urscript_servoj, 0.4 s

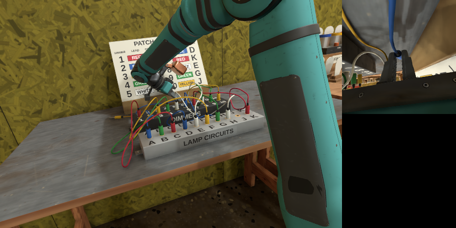R joints -4 12 102 -45 77 111, 744 -112 47, -4 -70 -72, 100 -5 -1, 12. Camera 4 355 312, 81 -46 -36, -53 -84 -11
servoj([-0.0625, 0.2116, 1.7762, -0.7891, 1.3497, 1.9414])
rq_move(228)

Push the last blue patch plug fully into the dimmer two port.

servoj([-0.0312, 0.0865, 1.6448, -0.5051, 1.2783, 1.3793])
rq_move(255)
